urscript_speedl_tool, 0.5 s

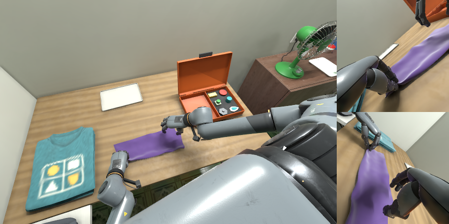R 16 689 371, -12 99 9, -96 -14 23, 50, tips 17 13 123, 27 80 125, 6 80 125, -16 80 121. L -207 728 237, -6 95 31, 15 32 -94, 0, tips 16 -40 125, 24 -54 125, 6 -52 126, -13 -48 121. Base. Camera 755, 0 81 58, 100 0 0

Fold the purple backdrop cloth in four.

speedl(in_tool([-0.042, 0.035, 0.006, 0.10, 0.08, -0.45]), a=5) # right
rq_move(122) # right
set_thumb([0.000, 0.000, 0.000]) # right
set_index([0.000, 0.000, 0.000]) # right
set_middle([0.000, 0.000, 0.000]) # right
set_ring([0.000, 0.000, 0.000]) # right
speedl(in_tool([0.000, 0.000, 0.000, 0.00, 0.00, 0.00]), a=5) # left
rq_move(255) # left
set_thumb([0.000, 0.000, 0.000]) # left
set_index([0.000, 0.000, 0.000]) # left
set_middle([0.000, 0.000, 0.000]) # left
set_ring([0.000, 0.000, 0.000]) # left
set_base([0.000, 0.000, 0.000])
